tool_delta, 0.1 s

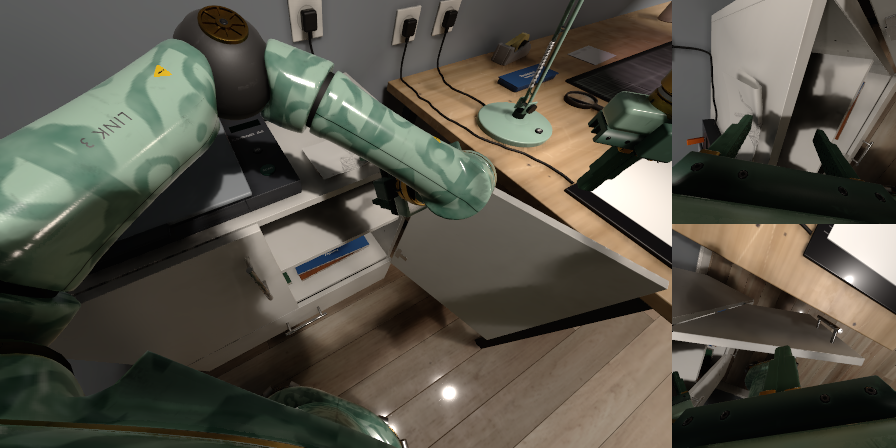R 401 279 265, 0 100 -1, 93 -1 -37, 0. L 76 361 348, -38 65 66, 32 76 -56, 85. Camera 1150, 0 83 55, 100 0 0

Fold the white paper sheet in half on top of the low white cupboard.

R500500500500500500501 L501510515500501500500
